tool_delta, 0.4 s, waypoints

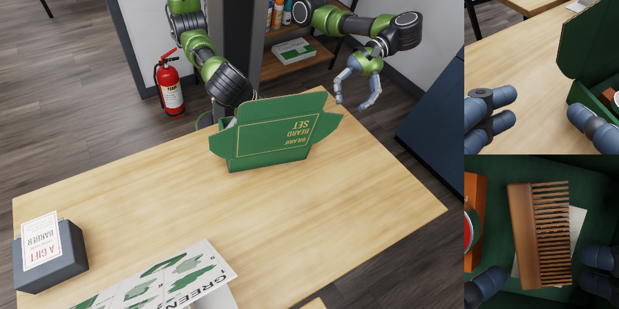R 56 630 505, 2 100 -3, -86 0 -51, 54, tips 0 -35 133, 12 36 136, -12 36 136. L 330 517 534, -33 53 -78, -92 0 39, 42, tips 0 30 145, 12 -29 147, -12 -29 147. Base. Camera 1517, 1 82 57, 100 -1 0

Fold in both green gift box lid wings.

R497498450500500500506t500496504i500502503m500503503 L500500500500500500501t500500500i500500500m500500500 B500500500
